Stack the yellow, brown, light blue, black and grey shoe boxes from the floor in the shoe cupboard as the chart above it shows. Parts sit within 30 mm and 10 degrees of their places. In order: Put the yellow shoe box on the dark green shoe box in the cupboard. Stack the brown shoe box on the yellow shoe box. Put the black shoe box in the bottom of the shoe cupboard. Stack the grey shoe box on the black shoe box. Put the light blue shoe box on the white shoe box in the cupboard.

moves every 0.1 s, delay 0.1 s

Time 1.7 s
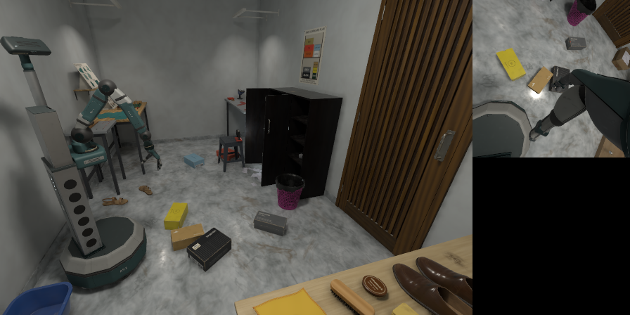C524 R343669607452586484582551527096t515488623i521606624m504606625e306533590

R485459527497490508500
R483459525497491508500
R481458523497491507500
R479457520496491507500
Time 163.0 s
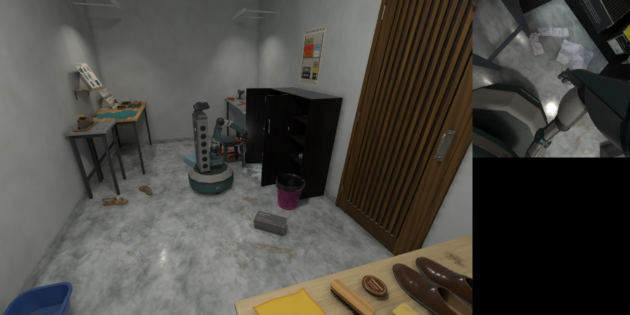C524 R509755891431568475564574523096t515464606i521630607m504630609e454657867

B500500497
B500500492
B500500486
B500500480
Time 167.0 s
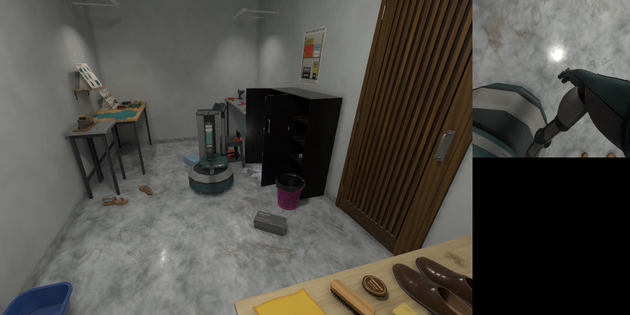C524 R435755761492568573507574433096t515464606i521630607m504630609e426657819

B500500464
B500500470
B500500475
B500500481
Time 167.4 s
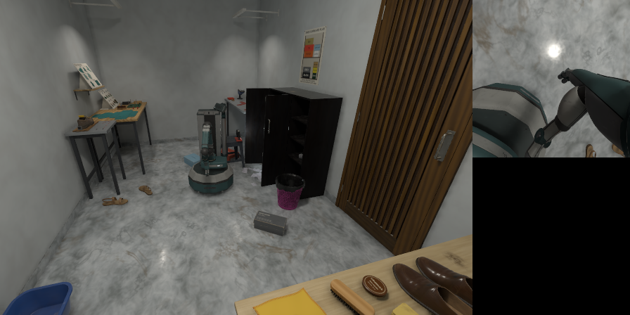C524 R425755760500568573500573432096t515464606i521630607m504630609e422657819

B500500487
R501500500 B500500493
hold
B503500500
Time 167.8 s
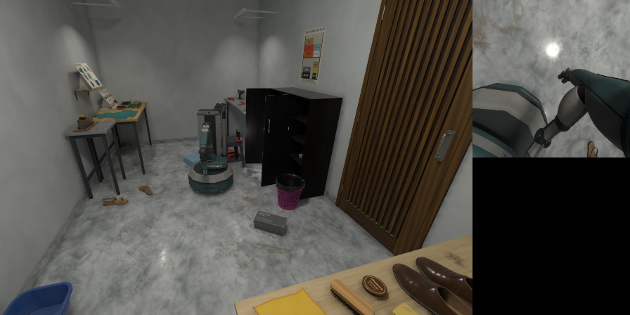C524 R422755760502568573498573432096t515464606i521630607m504630609e420657819

B506500500
B510500500
B514500500
B518500501
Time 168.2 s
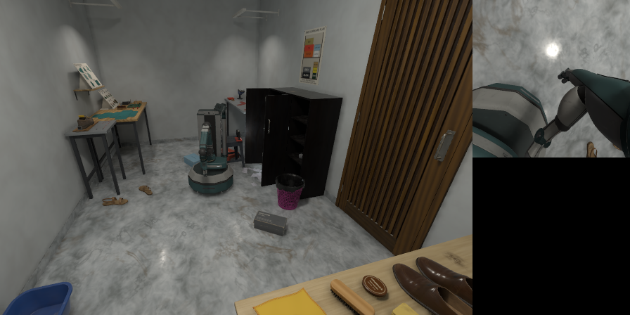C524 R422755757502568573498573432096t515464606i521630607m504630609e420657817

B521500501
B525500500
B528500500
B531500500
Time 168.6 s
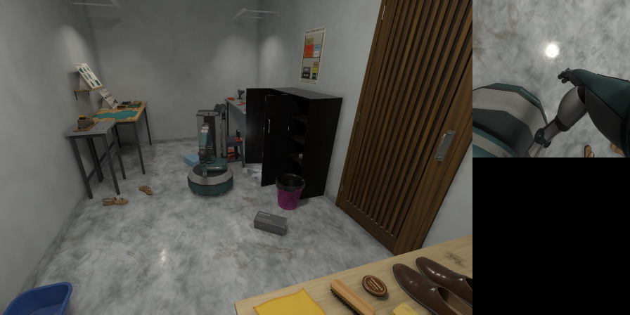C524 R422755747502568573498573432096t515464606i521630607m504630609e420657808

B535500501
B539500500
B542500500
B544500500
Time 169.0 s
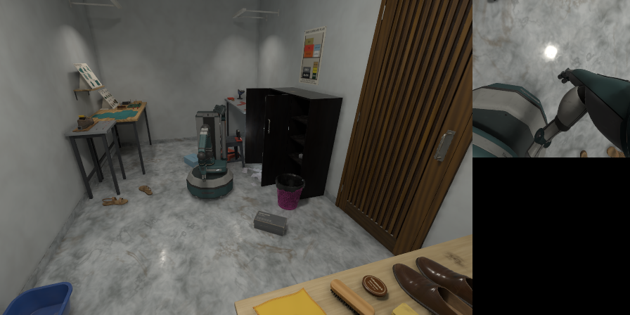C524 R423755731502568573498573432096t515464606i521630607m504630609e421657793

B547500501
B551500501
B554500501
B556500500
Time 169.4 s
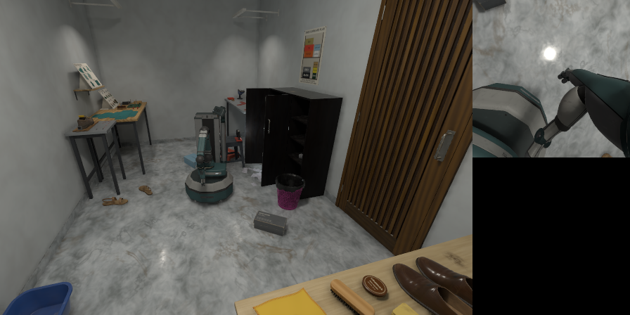C524 R423755707502568573498573432096t515464606i521630607m504630609e421657767

B558500500
B560500501
B563500501
B566500501
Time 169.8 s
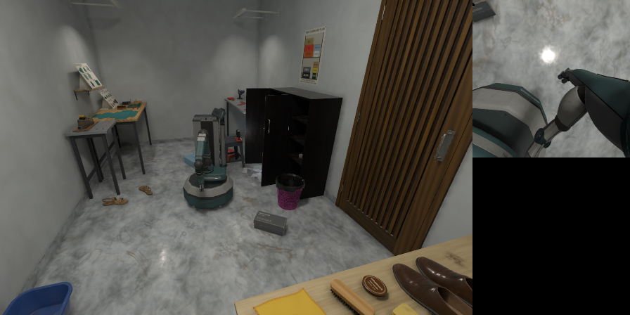C524 R423755685502568573498573432096t515464606i521630607m504630609e421657748

B567500500
B569500500
B570500501
B572500501
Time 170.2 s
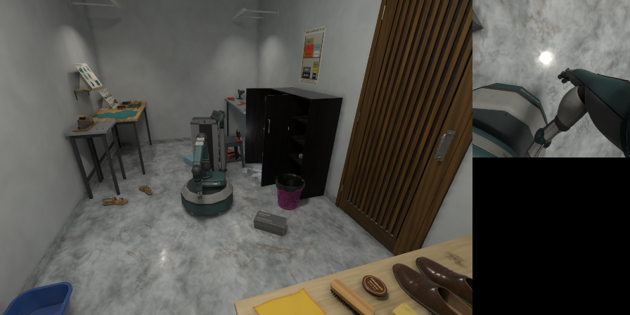C524 R424755655502568573498573432096t515464606i521630607m504630609e422657719

B573500501
B575500501
B576500501
B575500500
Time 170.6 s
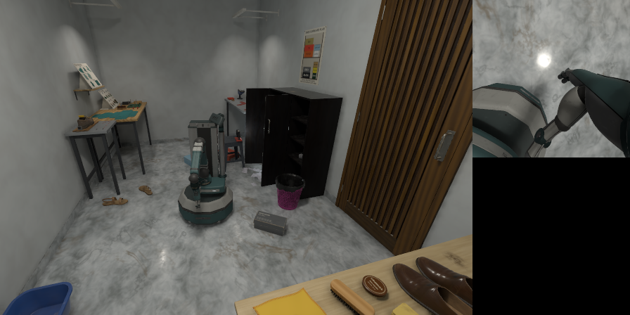C524 R425755623502568573499573432096t515464606i521630607m504630609e422657687

B576500500
B577500501
B577500501
B577500501
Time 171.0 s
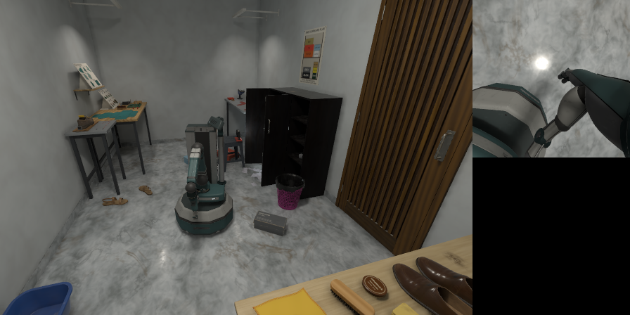C524 R425755590501568573499573432096t515464606i521630607m504630609e423657654

B576500501
B576500501
B576500500
B575500500
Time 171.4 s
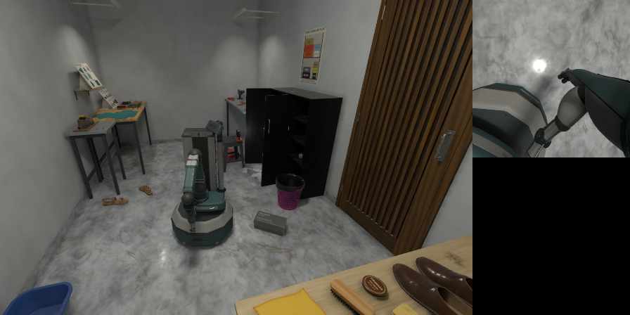C524 R426755557501568573499573432096t515464606i521630607m504630609e423657621

B574500501
B573500501
B572500501
B570500501
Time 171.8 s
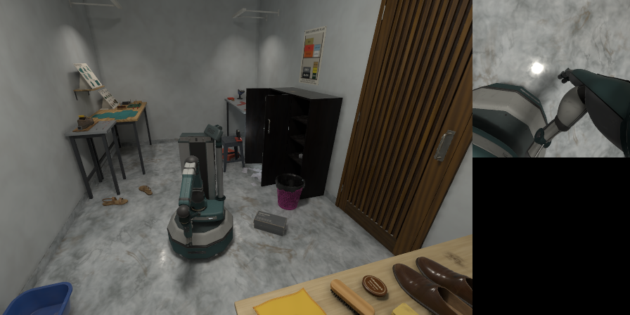C524 R427755525501568573499573432096t515464606i521630607m504630609e424657588

B569500501
B567500500
B565500500
B563500500
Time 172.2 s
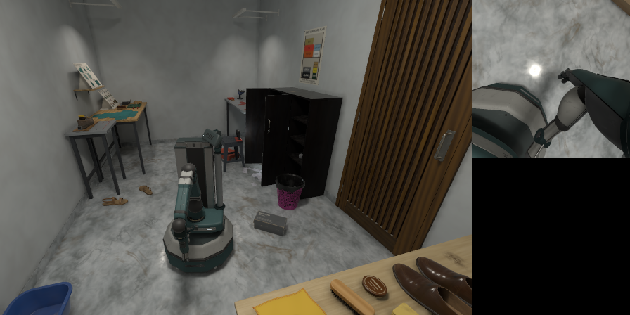C524 R428755495501568573499573432096t515464606i521630607m504630609e425657558

B561500501
B558500501
B556500501
B554500500
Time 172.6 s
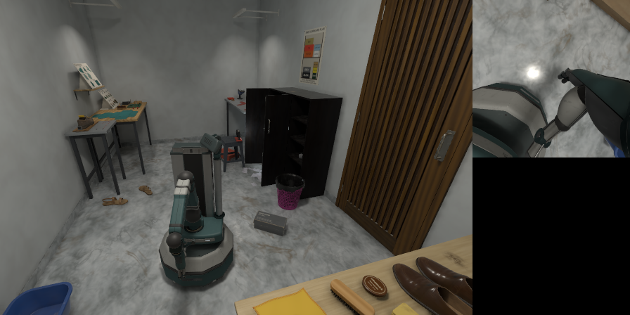C524 R429755469501568573499573432096t515464606i521630607m504630609e425657532

B551500500
B548500500
B545500501
B541500501
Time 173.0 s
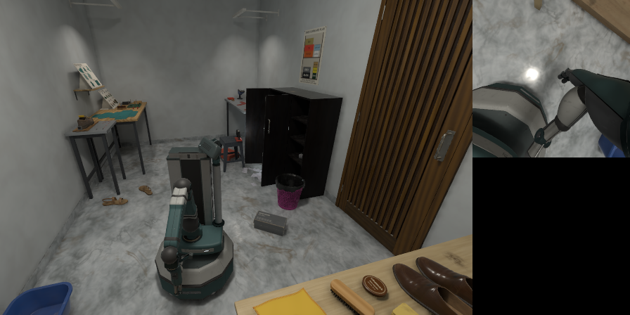C524 R429755445501568574499574432096t515464606i521630607m504630609e426657505

B538500500
B535500500
B532500500
B528500500
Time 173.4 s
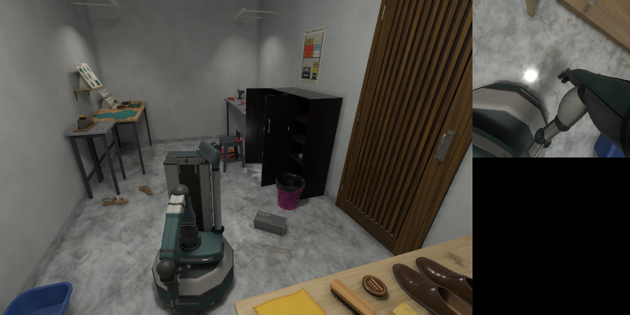C524 R430755432501568574499574432096t515464606i521630607m504630609e427657493

B525500500
B521500500
B517500500
B514500500
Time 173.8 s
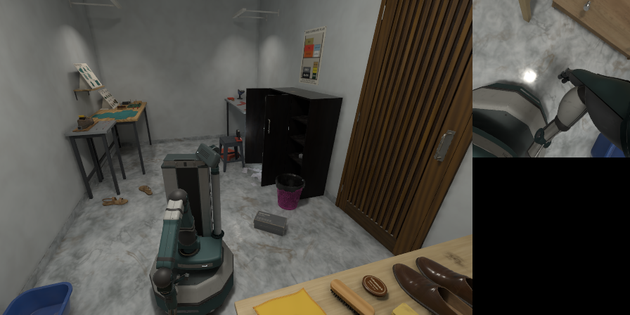C524 R430755421501568574499574432096t515464606i521630607m504630609e427657482

B510500500
B506500500
R500500500499500500500
R500500500
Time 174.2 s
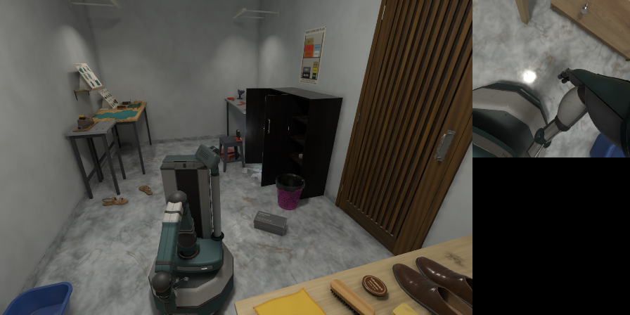C524 R430755418501568573499573432096t515464606i521630607m504630609e427657477

hold
hold
B500500501
B501500504
B502500510
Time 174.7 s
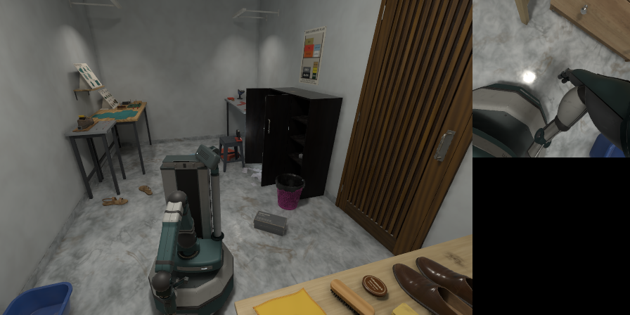C524 R430755418501568573499573432096t515464606i521630607m504630609e427656477

B503500516
B504500522
B506500527
B507500532
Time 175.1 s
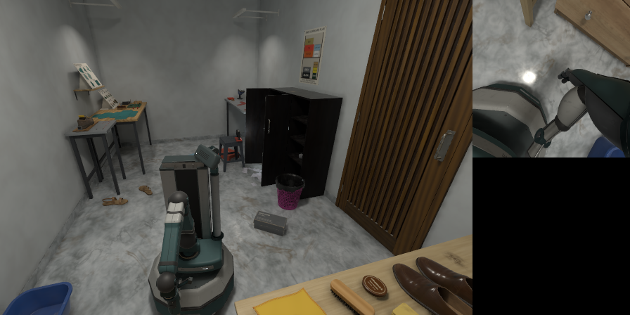C524 R435755416497568573503573432096t515464606i521630607m504630609e429656476

R501500500 B508500536
B508500542
B509500547
B511501551
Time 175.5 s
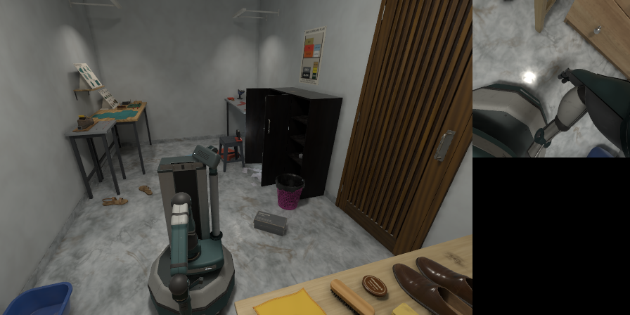C524 R447755415488568572511573432096t515464606i521630607m504630609e433656473

B512501555
B512501560
B513501564
B514501567
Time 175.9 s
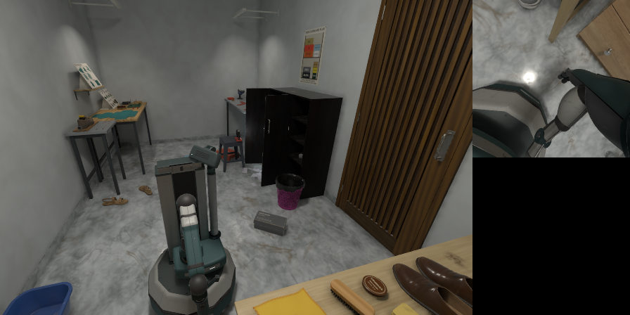C524 R464755415476568569522573435096t515464606i521630607m504630609e440656470

B515501570
B515501573
B516501577
B516501579
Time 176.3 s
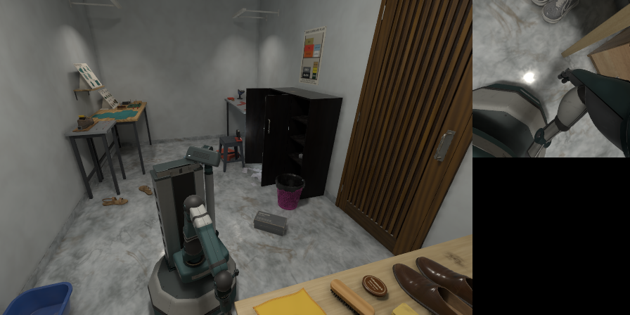C524 R485755418462568562536573442096t515464606i521630607m504630609e449656468

B517501581
B517501582
B518501584
R500500500 B518502586
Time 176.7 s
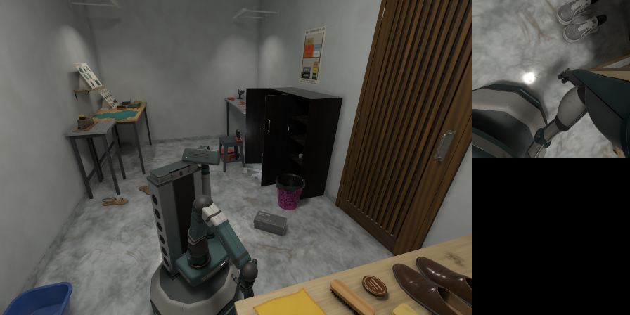C524 R507755428448568551549573452096t515464606i521630607m504630609e461656467

B518502588
B518502587
R500500500 B518502585
B518502585
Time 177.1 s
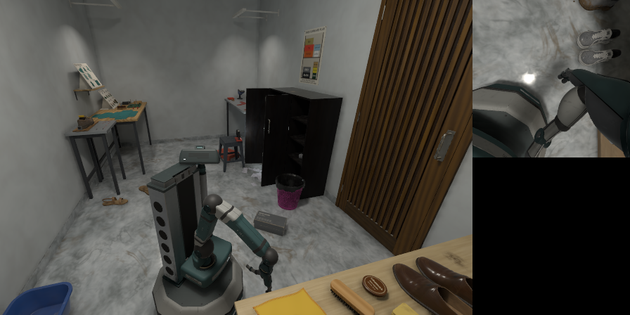C524 R528755444436568536560573466096t515464606i521630607m504630609e473656470

B517502585
B517502585
B517502583
B517502580
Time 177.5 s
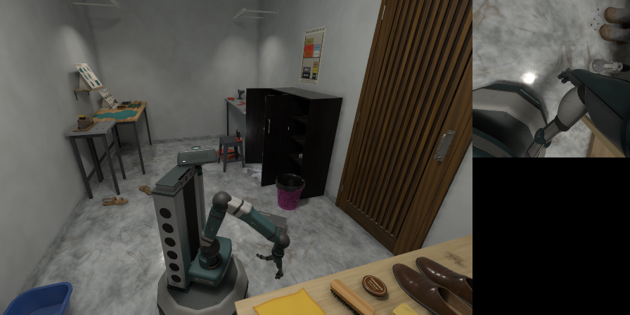C524 R543756465429568518566573483096t515464606i521630607m504630609e483656475

B517502579
B516502577
B515502573
B514502570
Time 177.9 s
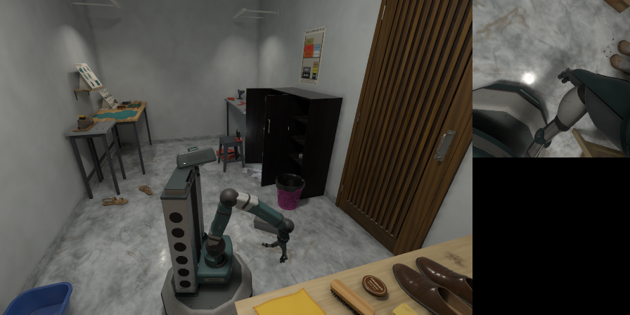C524 R552756487427568501568573499096t515464606i521630607m504630609e492656483

B514502567
B513501564
B512501560
B512501557
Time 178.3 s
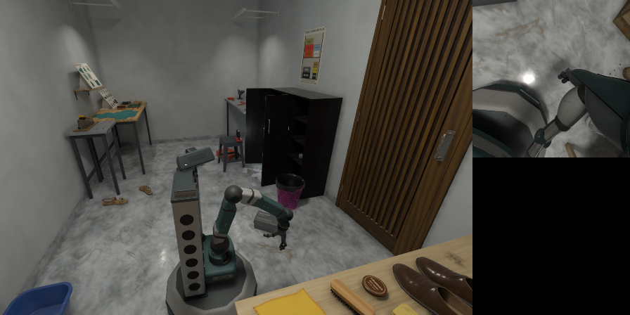C524 R556756507428568486567573513096t515464606i521630607m504630609e497656491

B511501553
B510501548
B508501543
B507501538
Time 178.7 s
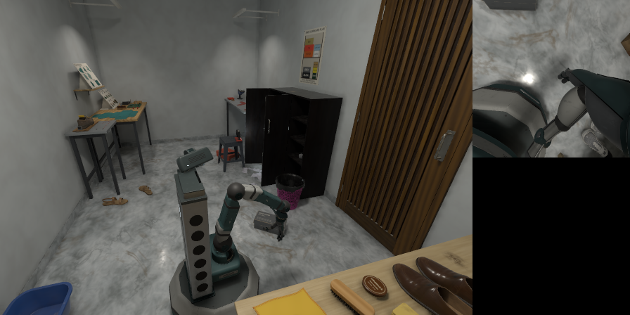C524 R556756522431568476564573523096t515464606i521630607m504630609e501656498

R500500499 B506501534
B506501529
B505501523
B503501517
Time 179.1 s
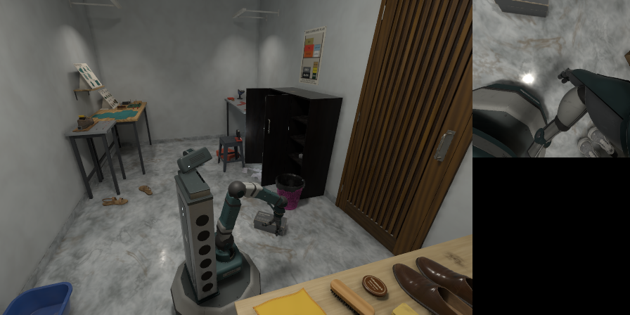C524 R555756531434568469562573529096t515464606i521630607m504630609e502656502

B502501512
B501501507
R501500499
hold
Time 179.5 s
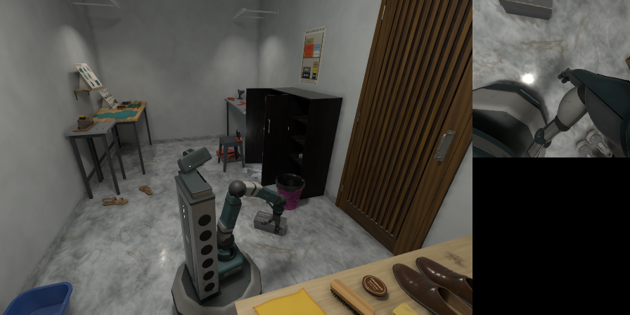C524 R554756534435568467561573531096t515464606i521630607m504630609e502656504

hold
hold
Rt505503503 B500500500
Rt533523511i501504498m500504500
Rt559556505i503507496m500512499
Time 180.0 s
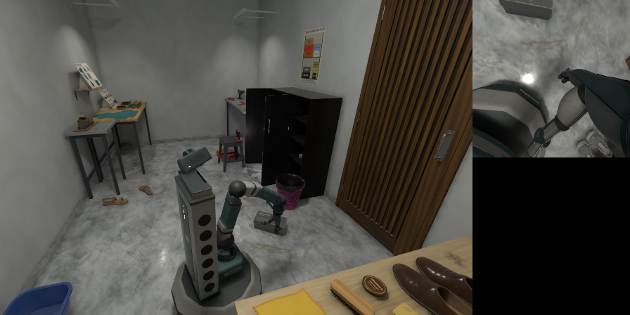C524 R554756534435568467561573531096t526470611i521631606m504631609e502656504

Rt560587486i505509494m500516498
Rt526601465i504509492m500517493
Rt486586460m500510495
Rt472550477
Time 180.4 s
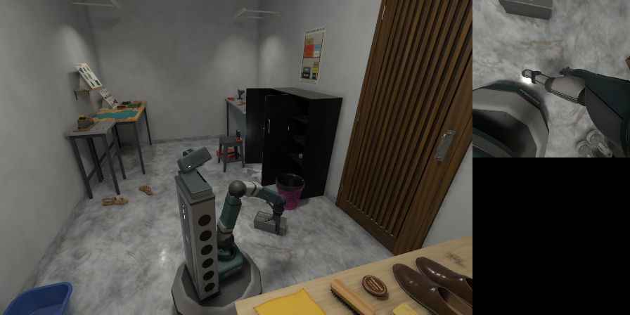C524 R554756534435568467561573531063t587568589i526641599m504651603e502656504

Rt479520493
Rt489506499
R504507508501498498500t492503501
R510520522503495494500t495502500
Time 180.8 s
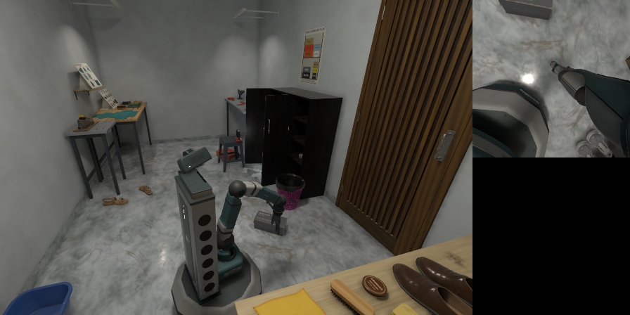C524 R554756534435569467561573531031t559602575i526643597m504653602e502656504

R513530533505493491500
R513533536506492490500t499501499
R512533537507492490500
R511533538507492490500
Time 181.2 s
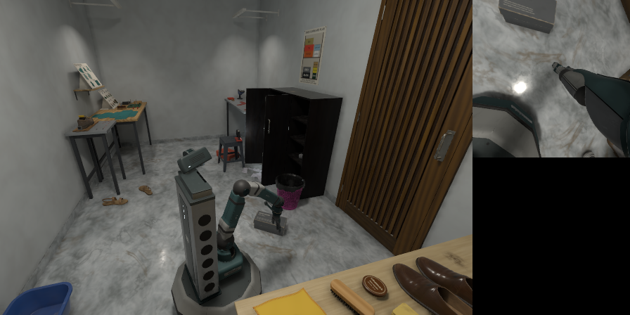C524 R561771550449579466566561544030t556603575i526643597m504653602e510660512

R509532539507493490500
R507532540508493490500
R505532541508493490500
R503532542508493491500
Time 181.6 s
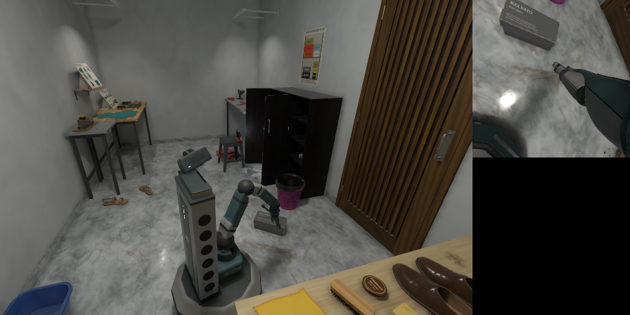C524 R564783565463587469567549556029t556604575i526643597m504653602e515664519

R501532542508493491500
R499531542508493491500
R498531542508493492500
R496531542508493492500
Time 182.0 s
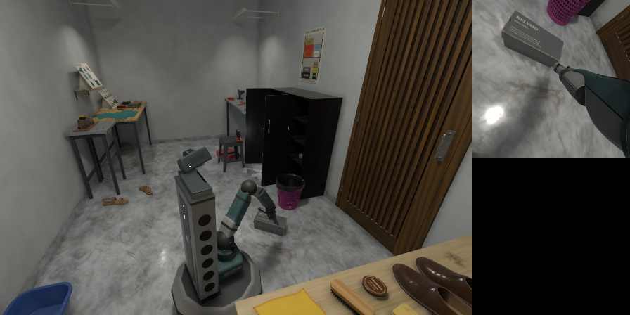C524 R566798585478595476565532569029t556604575i526643597m504653602e521673533

R494531543509493492500
R493530542509494493500
R492530542509494493500
R490531542509493493500
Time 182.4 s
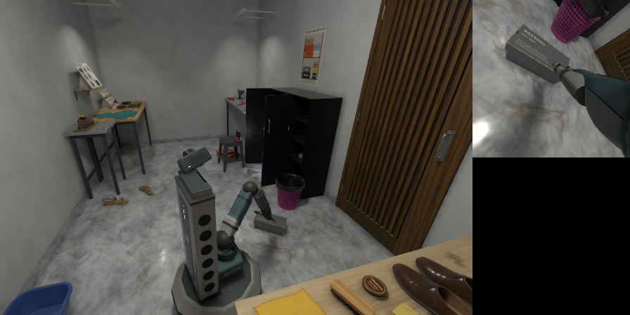C524 R564810601488598485561519577029t556604575i526643597m504653602e523680542

R489528539509494494500
R489524534508495495500
R490518527506496496500
R493513518504497497500
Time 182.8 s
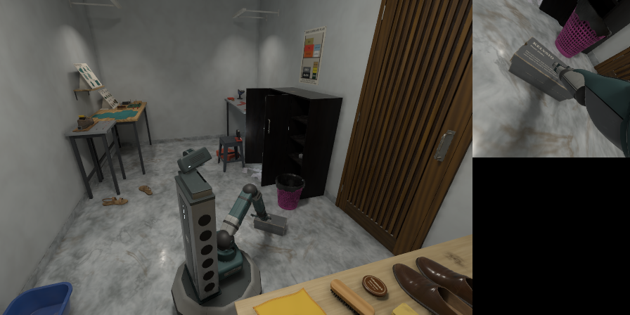C524 R560822616497600495555506583029t556604575i526643597m504653602e524691553

R496507511503498498500
R497504506
hold
hold
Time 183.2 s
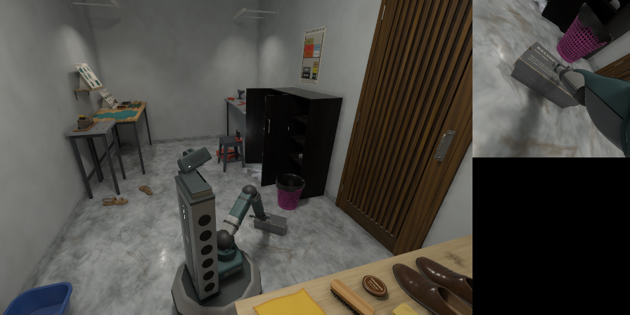C524 R559825621499600498553502585029t556604575i526643597m504653602e523696557

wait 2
R502510503501500499500
R503520506502500499500
R503525506502500499500
R504524506502500499500
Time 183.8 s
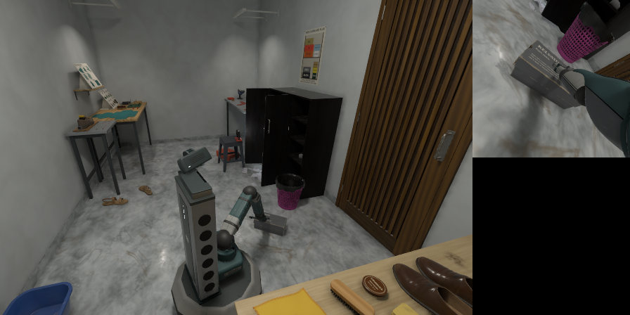C524 R559829622500600499553501585029t556604575i526643597m504653602e524700559

R503522504502500499500
R501519501
R499516498
R498515495m500499501
